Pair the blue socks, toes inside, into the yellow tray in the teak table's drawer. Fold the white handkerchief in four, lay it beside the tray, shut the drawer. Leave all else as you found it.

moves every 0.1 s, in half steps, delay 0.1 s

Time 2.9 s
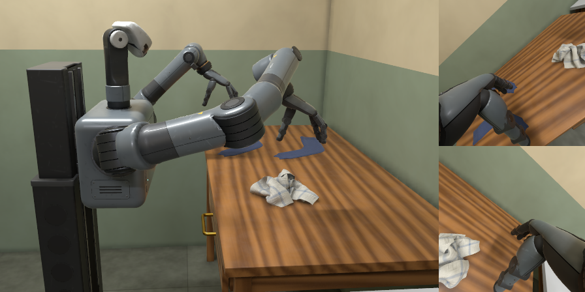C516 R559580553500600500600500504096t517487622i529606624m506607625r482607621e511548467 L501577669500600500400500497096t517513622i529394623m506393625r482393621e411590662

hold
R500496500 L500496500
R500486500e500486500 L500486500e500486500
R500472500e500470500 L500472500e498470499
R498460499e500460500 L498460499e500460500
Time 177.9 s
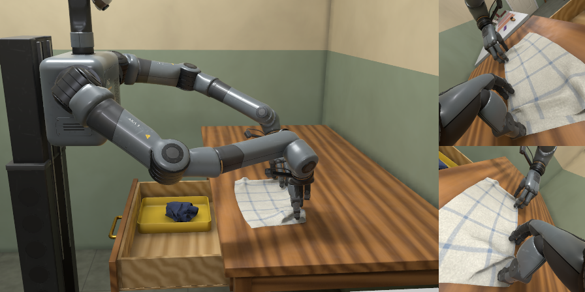C516 R559633546509600500516498599069t517504623i527588625m506590625r487540566e470580496 L554634610509600501468502595070t517497624i528410624m506411625r487460567e469551661

hold
R500498498 L500498502
R501494488 L499494512
R501488476 L499488524
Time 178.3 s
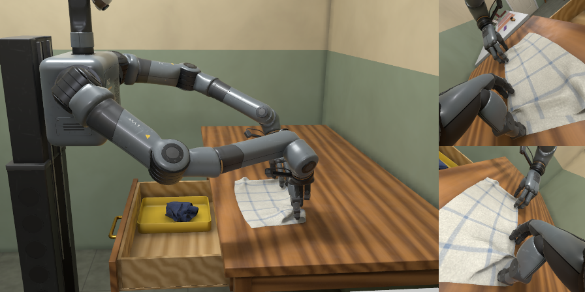C516 R559633545509600500516498599070t517503623i527590625m506590625r487540566e470580495 L554634611509600501468502595071t517497624i528410624m506410625r487460567e469551662

R501482474 L499482526
R503476478 L499476522
R505466486 L499468516
R504462496 L496462502
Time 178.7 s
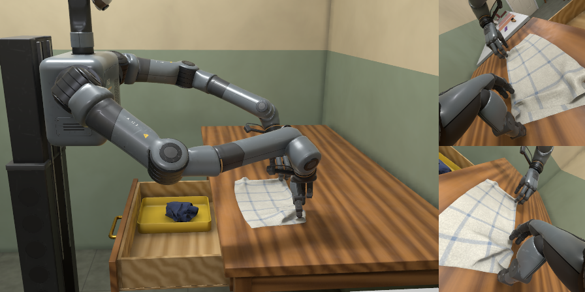C516 R560628540509600500516498599070t517503623i527590625m506590625r487540566e470578492 L553628616509600501468502595071t517497624i528410624m506410625r487460567e467548665

R499466516 L483466481498504502500e493470512
R492474536500498498500 L468474460498506504500e498472508
R485486555 L453486438500508504500
R483496567500498496500 L444494423500510504500
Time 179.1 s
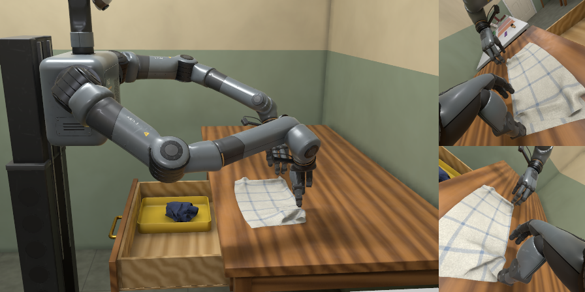C516 R559622548510599501515498599070t517503623i527590625m506590625r487540566e470578493 L547623607507600500472502596071t517497624i528410624m506410625r487460567e466543667

R482502573500496496500 L440500417500510506500
R482506573498498496500 L442506417500510506500e509488488
R482512571498498498500 L446512417498508504500e515490479
R484518571500498498500 L452518419498508504500
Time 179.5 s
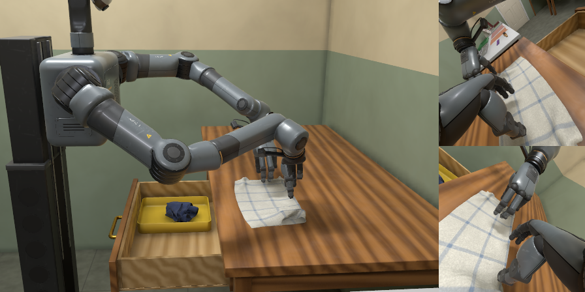C516 R555623564512599500513499599070t517503623i527590625m506590625r487540566e471581499 L534624589503600499479502598071t517497624i528410624m506410625r487460567e468540665

R488524572 L454524420498508504500
R489526564500498496500 L460526428500506504500
R492516538 L476516457
hold
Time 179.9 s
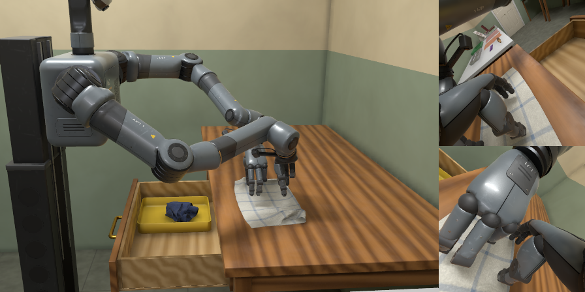C516 R552628577514599500512498599070t517503623i527590625m506590625r487540566e471583506 L526629574500600499483501599071t517497624i528410624m506410625r487460567e472542658

hold
R500498500
hold
hold
L502500500
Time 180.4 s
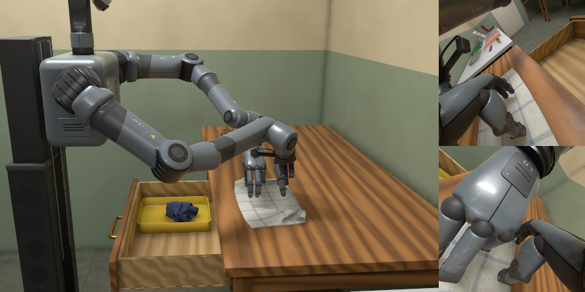C516 R552628577514599500512498599070t517503623i527590625m506590625r487540566e471583505 L526629574500600498483502599071t517497624i528410624m506410625r487460567e472542658

hold
hold
R500502500 L500502500
R504516500 L504514498
R510530502 L510530497
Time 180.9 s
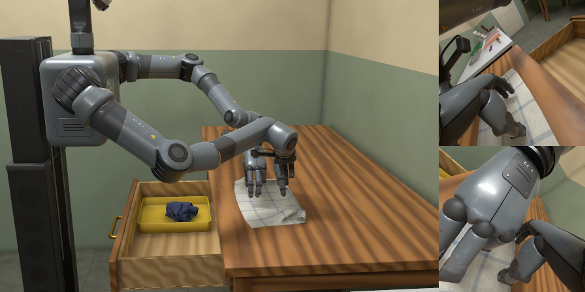C516 R552628577514599500512498599070t517503623i527590625m506590625r487540566e471583506 L526629574500600498483502599071t517497624i528410624m506410625r487460567e472542658

R512536503 L512536497e507524482
R510534502 L510532499e507518482
R504520500 L504520498
Lt500499500
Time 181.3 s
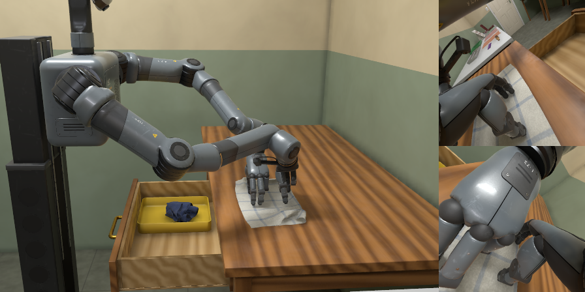C516 R555635577514599500512498599070t517503623i527589625m506590625r487540566e471582510 L529636574500600498483502599072t517498624i528410624m506410625r487460567e473547655

hold
hold
R502504500t500505501i500497500m500497500 L500504502t500497500i500504500m500503500
Rt500507501i500495500m500495500 Lt500495500i499507500m500505500
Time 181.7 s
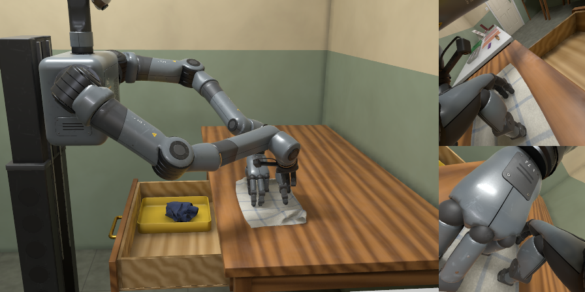C516 R555635577515599501512498599070t517503623i527590625m506590625r487540566e471583509 L529636574501600499483501599071t517498624i528410624m506410625r487460567e473547655

Rt500507500 Lt500495500
Rt500504500i500495500m500495500 Lt500495500i499506500m500505500
Rt500504500i500495500m500495500 Lt500495500i499506500m500505500
Rt500504500m500495500 Lt500495500m500505500
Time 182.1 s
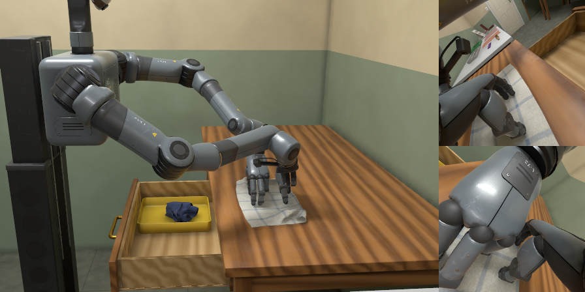C516 R555635577515599500512498599060t517508624i527586625m506585625r487540566e471583510 L529636574501600499483501599062t517495623i527417624m506415624r487460567e473547655

Ri499495500m500495500 Lt500494500i499505500m500505500
Rt500504500i500495500m500495500 Li500505500m500505500
Rt500504500i500495500m500495500 Lt500494500i500505500m500505500
Rt500504500i500495500m500494500 L500504500t501494500i500504500m500505500
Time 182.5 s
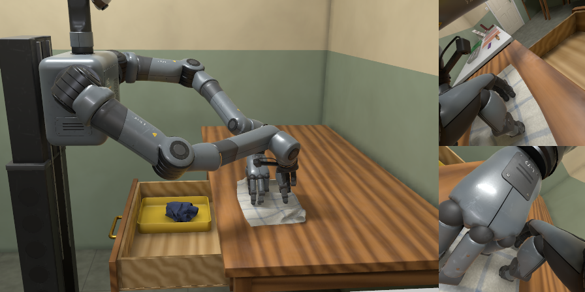C516 R555635577515599500512498599053t517511624i527582625m506579625r487540566e471583510 L529636574501600499483501599053t516492623i526423624m506421625r487460567e473547655

Rt500504500i500495500m500494500 Lt501494500i500504500m500505500
Rt500504500i500495500m500494500 Lt501494500i500504500m500505500
Rt500505500i500495500m500494500 Lt500494500i500504500m500505500
Ri500495500m500494500 Li500504500m500505500
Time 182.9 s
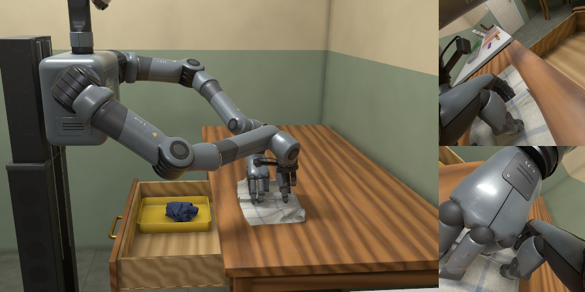C516 R555635578515599501512498599044t517514624i526578625m506572625r487540566e471583510 L529636574501600499483501599044t517487623i526428624m506426625r487460567e473547655

Rt500505500i500495500m500494500 Lt500495500i500504500m500505500
Rt500505500i500495500m500494500 Lt500495500i500504500m500505500
Rt500505500i500495500m500494500 Lt501494500i500504500m500505500
Rt499505500i500495500m500494500 Li500504500m500505500
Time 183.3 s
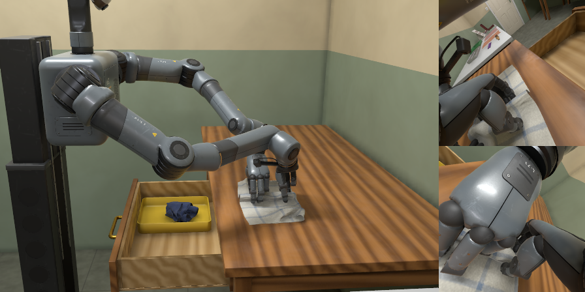C516 R555635578515599501512498599034t517518624i526574625m506565625r487540566e471583510 L529636574501600499483501599035t516484623i525432624m506432625r487460567e473547655

Rt499505500i500495500m500494500 Lt501494500i500504500m500505500
Rt500506500i500495500m500494500 Lt500494500i500504500m500505500
Rt500506500i499495500m500494500 Li500504500m500505500
Rt500506500i499494500m500494500 Lt500494500i500504500m500505500
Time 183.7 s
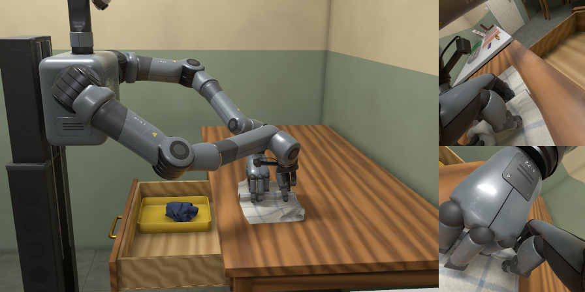C516 R555635578515599501512498599023t517524624i526569625m506558625r487540566e471583510 L529636574501600499483501599026t516479624i525436624m506438625r487460567e473547655

Rt500506500i499494500m500493500 Lt500494500i500504500m500505500
Rt500506500i499494500m500493499 Lt501494500i500504500m500505500
Rt500507500i499493500m500494499 Lt501494500i500505500m500505500
Rt500507499i499493499 Lt501494500i500505500m500506500
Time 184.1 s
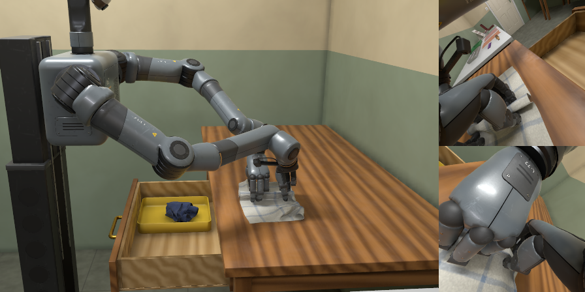C516 R555635578515599501512498599012t517529624i525564625m506551625r487540566e471583510 L529636574501600499483501599016t516475624i525441625m506444625r487460567e473547655

Rt500507499i499492499 Lt500494500i500505500m500506500
Rt500508499i499493499 Lt500493500i500505500m500506500
Rt500503499i499494500 Lt500493500i500505500m500505499
Ri499494500 Lt501493499i500505499
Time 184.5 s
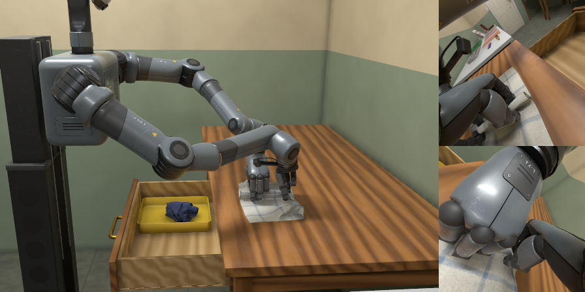C516 R555635577515599500512498599004t517533624i524556625m506550626r487540566e471583509 L529635574501600499483501599005t516470624i524447625m506450625r487460567e473547655

Ri499494500 Lt501496499i500504499m500502499
Ri499493498 Lt502485495i500506497m500508496r500500499
Rt501514496i499493497m500493496r500501499 Lt503474491i499511495m500513493r500500497
Rt502525491i499488494m500488493r500500497 Lt504466485i499515493m500517490
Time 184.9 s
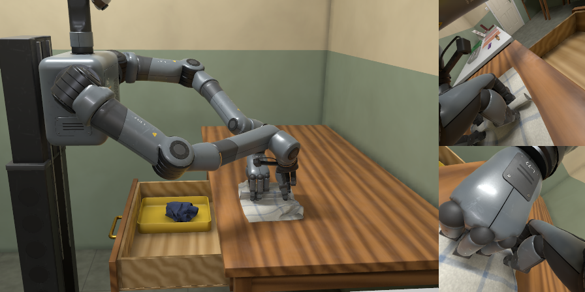C516 R555635578515599500512498599002t517531624i524552625m506549625r487540566e471583510 L529636574501600499483502599001t516468624i524450624m506451625r487460566e473547655

R502498496t504534485i499485492m500484490 L498498500r500500497
R500490498r500500497 L498492500r500500497
R502484500t504532486i499485493r500500497 L498484500r500500497
R502476500r500500497 L498476500i499515493r500500497
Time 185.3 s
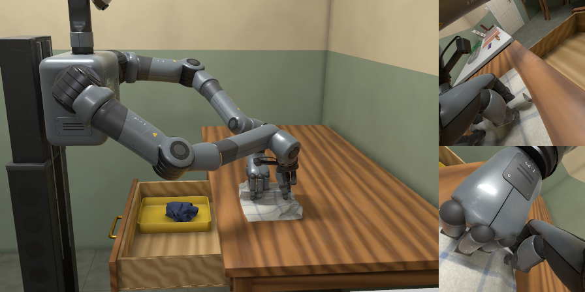C516 R555634577514599500512498599000t517534623i524551624m506548625r487540563e471583509 L529635574501600499483501599000t516467624i524450624m506452625r487459563e473546655

R500468500r500500497 L498470500t505467486i499516493r500500497
R500466500r500500497 L498470500
R500476500t504532486 L498478500r500499497
Rr500501498
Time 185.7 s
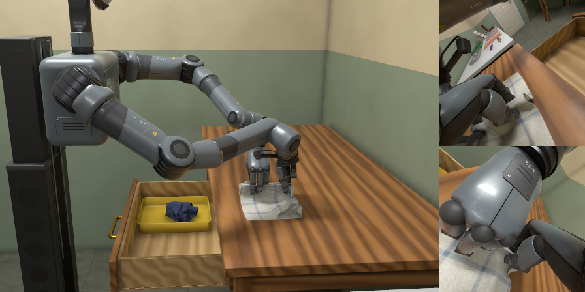C516 R555628577514599500512498599000t517534623i524552625m506548625r487540559e472581507 L529628574501600498483502599000t516466624i524450625m506452625r487459559e472542657

hold
Ri499484493r500501499 Lr500499499
R502498500r500501499 L498498500
R498470500r500501499 L496470500r500499499
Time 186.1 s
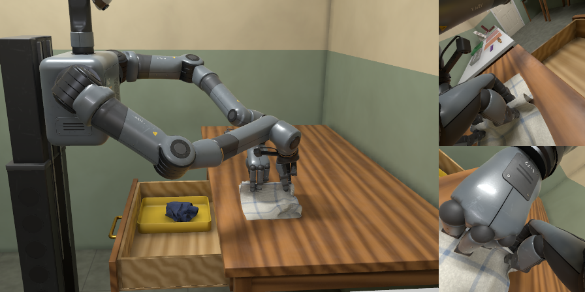C516 R555627577514599500512498599000t517534623i524552625m506548625r487541557e472581507 L529628574501600498483502599000t516466624i524450625m506452625r487458557e472542657

R496436500r500501499e502496494 L494436500e495460512
R494416500r500501499e513480485 L492416498e491448516
R492410500 L490412499e491452514
R490412498 L490414499e487456515
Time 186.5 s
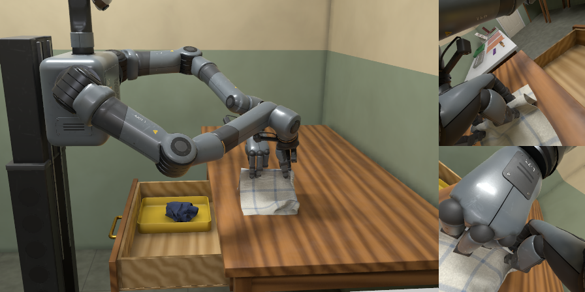C516 R554613577515599500512498599000t517534623i524552625m506548625r486543556e473579505 L528614574501600498483502599000t516466624i524450625m506452625r486457556e471535659

R490416498500500502500 L488418497e487460513
R479428489500498502500 L477428489e487464511
R465436478500494502500 L463438480e488460507
R448450463500492506500 L446452467e490460501
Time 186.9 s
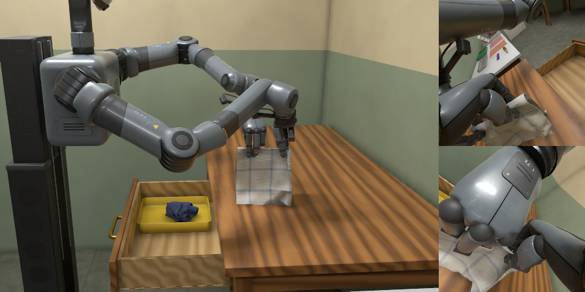C516 R549595575514599501510498599000t517534623i524552625m506548625r486543556e475574500 L523595571501600498483502599000t516466624i524450625m506452625r486457556e468524663

R434460455500490506500 L432460457e490460499
R427468448500488506500 L424466454e490462497
R427470448500488508500 L424470454e492464494
R426476450500490508500 L426476454500500500500e495466488
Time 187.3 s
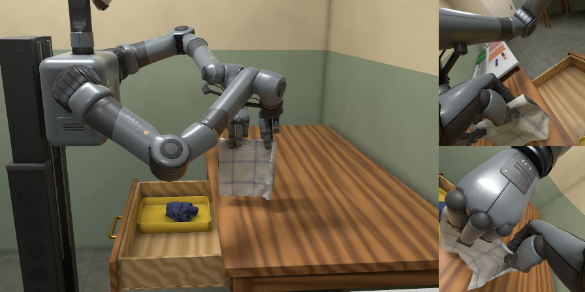C516 R533587564510600502502498600000t517534623i524552625m506548625r486543556e469577489 L507587561501600498483502599000t516466624i524450625m506452625r486457556e465515662

R426484450498492506500 L424484452i499516493e499468482
R423492446 L420492448e503472476
R421498444500498502500 L421498444t505466485e508476468
R419502442 L419502444
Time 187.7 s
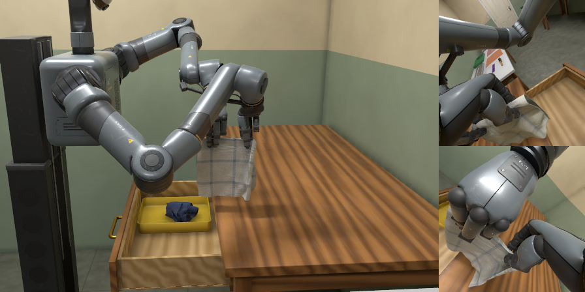C516 R516584553508600502499498600000t517534623i524552625m506548625r486543556e459581477 L490585550501600498483502599000t516467624i524450625m506452625r486457556e466508657

R421502444 L421502444
R423504446 L423504446i499516492
R423504446 L425504446
R425506446 L425506446
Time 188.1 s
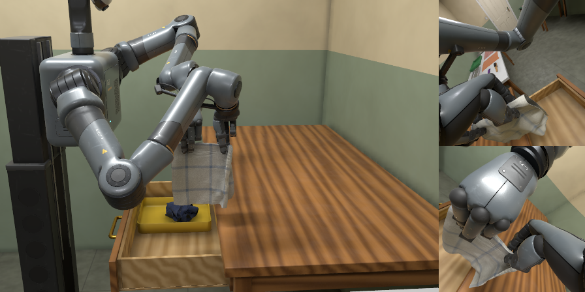C516 R499585540508600502499498600000t517534623i524552625m506548625r486543556e444585466 L473585538500600499484501599000t516466624i524450625m506452625r486457556e470508648

R427512446e417518472 L427510444498498500500
R436524449 L436524449
R452536456e419508478 L450536453
R468546460e421454444 L466546460
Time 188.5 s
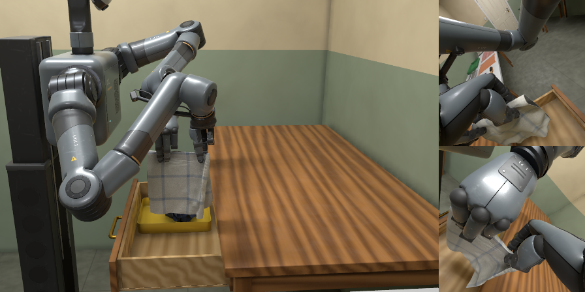C516 R486590529508600502499498600000t517534623i524552625m506548625r486543556e425588460 L459590527500600499483501599000t516466624i524450625m506452625r486457556e476515635

R480552465e427366402 L480550465
R485542473500500502500e450364421 L485542473
R493522488e480432469 L493522488
hold
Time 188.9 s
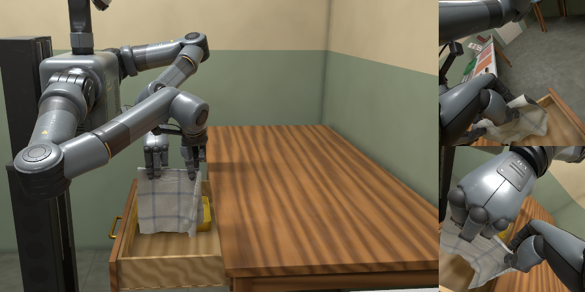C516 R482598524507600501499499600000t517534623i524552625m506548625r486543556e414567446 L456598521500600499483501599000t516466624i524450625m506452625r486457556e479522628

Re502518508
hold
R500500498e500488496
Re498480492
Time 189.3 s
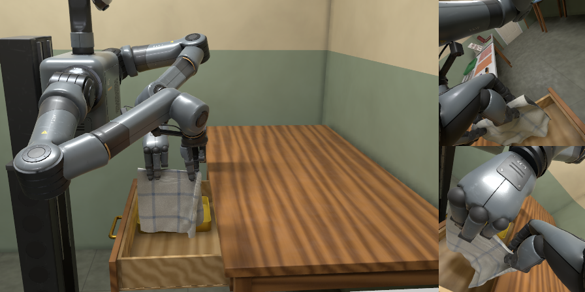C516 R482598524507600501499499600000t517534623i524552625m506548625r486543556e414567446 L456598522500600498483502599000t516466624i524450625m506452625r486457556e479523628

hold
hold
R499530486 L499530484
R498560470 L498560468
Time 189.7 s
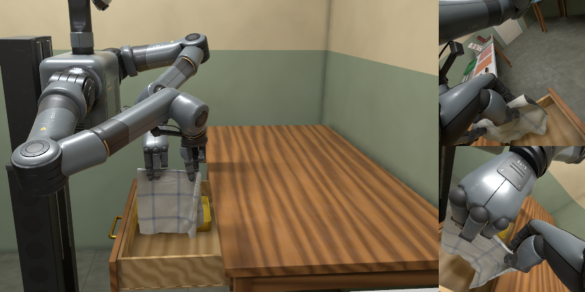C516 R482601523507600501499499600000t517534623i524552625m506548625r486543556e412567446 L456601521500600498483502598000t516466624i524450625m506452625r486457556e479525627

R500570464 L500570462
R502568464e472522509 L504568464
R504562470e478522509 L504564470
R503556478e484516507 L503560478
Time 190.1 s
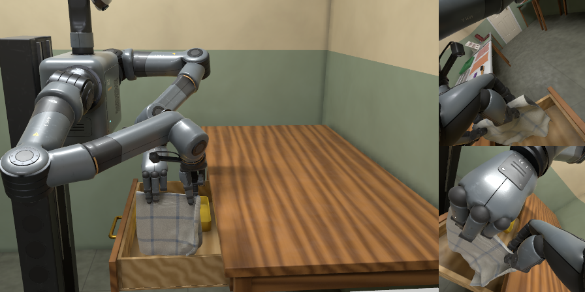C516 R482616515507600502499498600000t517534623i524552625m506548625r486543556e405571447 L456615513500600499483501599000t516466624i524450625m506452625r486457556e480537618

R501552486 L503554484
R500550492 L500552490
R500546500 L500550500
R499542512 L501546512
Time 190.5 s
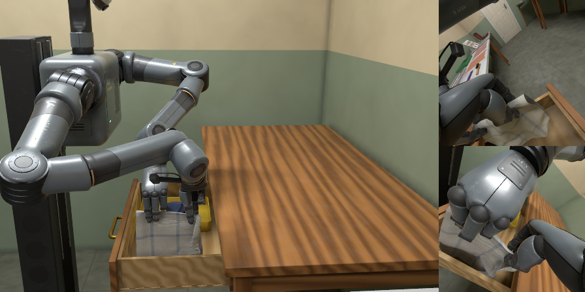C516 R482627513507600502499499600000t517534623i524552625m506548625r486543556e404574449 L456627511500600499483501599000t516466624i524450625m506452625r486457556e479547616

R499534526 L501536526
R498526540 L500530538e500518534
R496522550 L498526550
R495522556 L497522556
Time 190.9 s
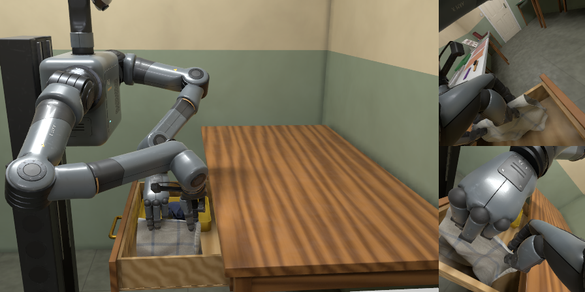C516 R482634521507600501499499600000t517534623i524552625m506548625r486543556e407578451 L455634519500600498483502599000t516466624i524450625m506452625r486457556e479552622

R495524558 L497526558
R495530556 L497532556
R495536552 L497538554500500500500
R495542550 L497542552
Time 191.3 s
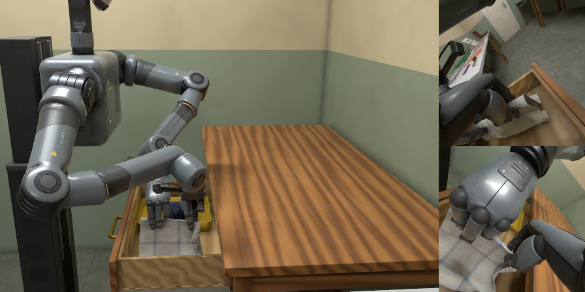C516 R481641533507600501499499600000t517534623i524552625m506548625r486543556e411585455 L455640531500600498483502599000t516466624i524450625m506452625r486457556e477557634

R495544552 L495546552e484526545
R495544554 L495546552e482526545
R493544554 L497546552e478528547
R495544552 L497546552e476526547
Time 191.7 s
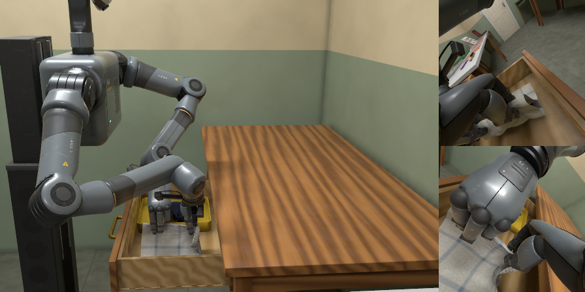C516 R480651545507600501499499600000t517534623i524552625m506548625r486543556e414594463 L453651543500600498483502599000t516466624i524450625m506452625r486457556e473564645

R496544550 L497544552e474524545
R495544550 L495544552e472524545
R495542550 L497542550e472520543
R496538548 L498540548e472518539
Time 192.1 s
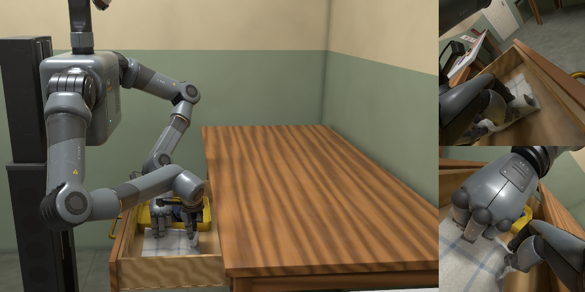C516 R479660556507600501499499600000t517534623i524552625m506548625r486543556e416600471 L453660554500600498483502599000t516466624i524450625m506452625r486457556e466569655

R496530540 L498532542e474514533
R496522532 L498524534e479510527
R497512518 L497514518e487506515
R500504504 Le498502504
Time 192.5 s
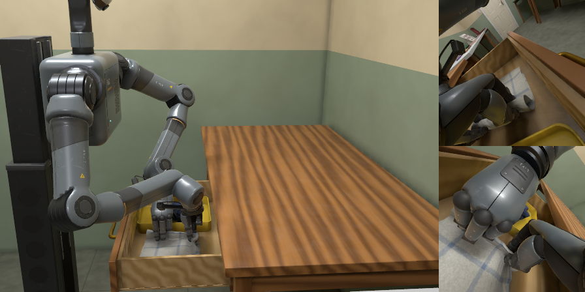C516 R478665564507600501499499600000t517534623i524552625m506548625r486543556e417604476 L452666561500600498483502599000t516466624i524450625m506452625r486457556e462572661

R500502500
hold
hold
hold
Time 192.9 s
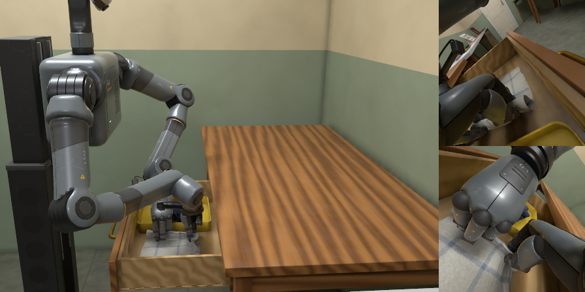C516 R478665564507600501499499600000t517534623i524552625m506548625r486543556e417604476 L452666561500600498483502599000t516466624i524450625m506452625r486457556e462572661

hold
Rt503529488i499486494m500488492r500500501 Lt504470488i499513495m500512492r500500501
Rt501513495i500500498m500502497r500499505 Lt502486495i500500499m500499497r500501504
Rt500495500i501513501m500515501r500497507 Lt501505499i501486501m500485500r500503507
Rt499488500i501516500m500518500r500499506 Lt500512500i502482501m500482500r500501506
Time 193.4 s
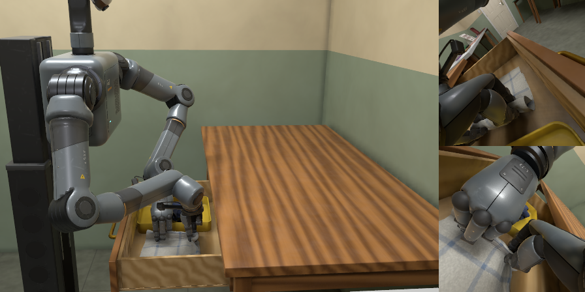C516 R478665564507600501499499600000t517536623i524554625m506551624r487542559e417604476 L452666561500600498483502599000t516465623i524448625m506449624r487458558e462572660

Rt499483501i502516499m500519500r500500506 Lt500516501i502480499m500481500r500500506
Rt499489501i501510500m500512500r500500504 Lt500511501i501488499r500500505
Rm500506500r500499503 Lt500504500i500495499m500494500
hold
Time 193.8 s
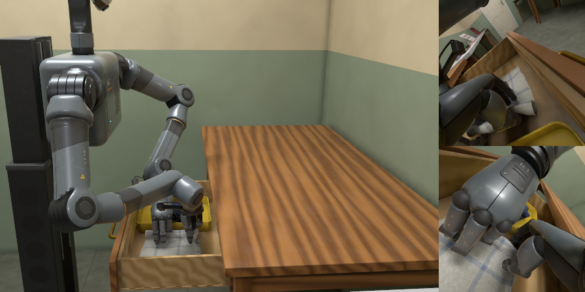C516 R478666564507600501499499600032t516522624i526571625m506571624r487541566e417604476 L452666561500600498483502599033t517478624i526429624m506430624r487459566e462572660

Rt500501500 Lt500499500
hold
R500488500 L500488500
R500468500 L500468500
R502450496 L504450500
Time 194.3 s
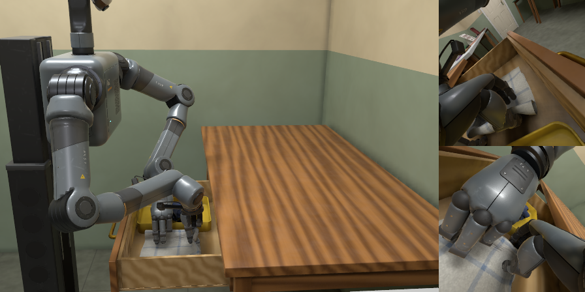C516 R478664564507600501499499600033t516522624i526572625m506571624r487540567e417604476 L452664561500600498483502599032t517478624i526428624m506429624r487460567e463569661

R504440490 L510440502
R511434483e507486484 L518434503e522436503
R517426475e509484480 L526428503e524424501
R520424465 L536424504
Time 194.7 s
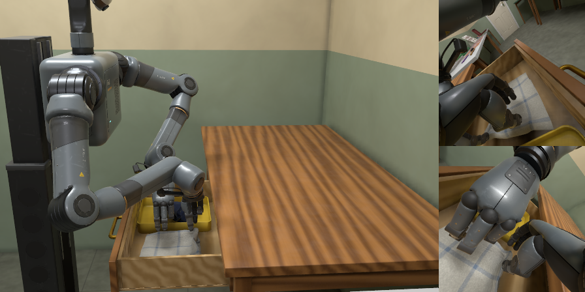C516 R480650561507600502499498600032t516523624i526572625m506571624r487540567e419601472 L455650562500600498483502599032t517477624i526428624m506429624r487460567e467556662

R522428459 L544426508
R527438449 L557436517
R531450439 L573452528
R531464431 L584464536
